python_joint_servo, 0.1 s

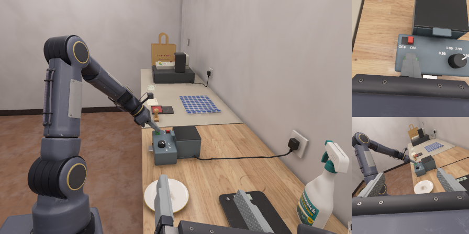R joints -1 3 -5 110 66 83 85, 372 -72 353, 2 100 -9, 95 -5 -30, 110. L joints 65 11 0 102 46 41 79, 354 572 93, 65 0 -76, 1 -100 1, 0. Torso joints 536. Camera 295 -269 572, 15 88 -44, 99 -16 3
right.servo_j([-0.011, 0.056, -0.082, 1.915, 1.155, 1.444, 1.489])
right.gripper.move(0.110)
left.servo_j([1.138, 0.191, 0.004, 1.786, 0.809, 0.722, 1.383])
left.gripper.move(0.000)
torso.move(0.536)

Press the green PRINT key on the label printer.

left.servo_j([1.140, 0.201, 0.007, 1.795, 0.822, 0.709, 1.357])
